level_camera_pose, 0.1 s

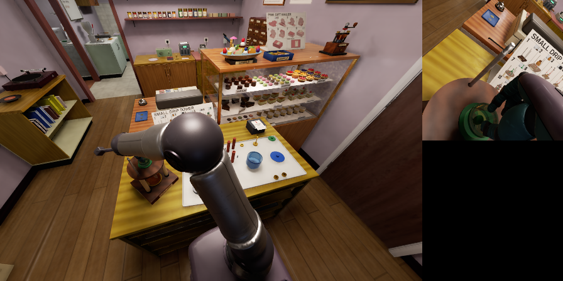R -333 541 436, -1 100 2, -26 -2 97, 6, tips 15 33 124, 15 63 126, 6 43 74, -10 40 66, -22 39 59. Base. Camera 774, 0 70 72, 100 0 0
R417635359499600502474498597006t500500500i500500500m500500500r500500500l500500500 B500500500

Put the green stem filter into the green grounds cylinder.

R416635359499600501475499597000t500505500i500494500r500500501l501500500
